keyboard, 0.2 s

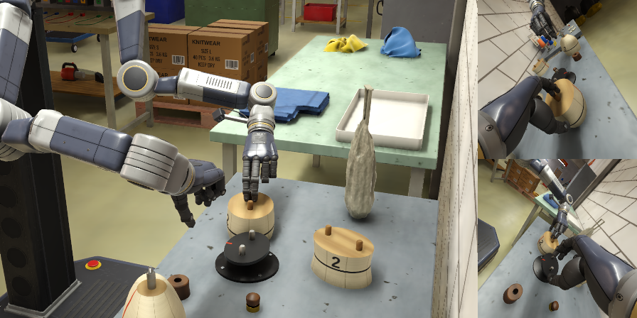R -74 490 926, 12 95 29, 36 -31 88, 39, tips 15 20 125, 24 74 125, 7 74 125, -10 40 66, -21 39 59. L 29 584 1186, -2 95 -30, 7 30 95, 68, tips 15 -6 124, 24 -88 126, 6 -88 125, -10 -40 66, -21 -39 59. Base. Camera 659, 0 39 92, 100 0 0

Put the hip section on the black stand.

R> x1 L> f1 x22 thumb 0 -10 0 index 0 10 0 middle 0 10 0
